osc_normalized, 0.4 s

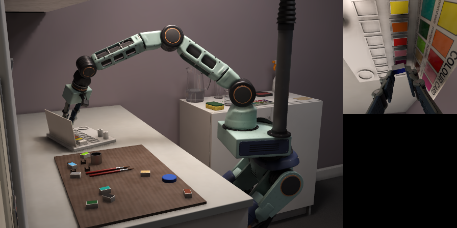R 746 -128 79, 35 -38 -86, 73 68 0, 29. Base. Camera 534 1446 482, -14 -96 -24, -99 15 -1

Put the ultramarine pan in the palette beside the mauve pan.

[0.202, -0.288, -0.067, -0.036, -0.070, -0.281, 0.73, 0.000, 0.000, 0.000]
